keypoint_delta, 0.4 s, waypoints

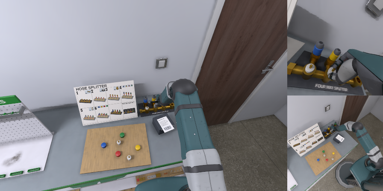R 98 851 703, -18 98 5, 16 -2 99, 8, tips 16 32 124, 16 65 125, 7 45 63. Base. Camera 928, 0 73 69, 100 0 0

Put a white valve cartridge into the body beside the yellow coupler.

R500508500501501508498501492t505538479i507461479 B500500500
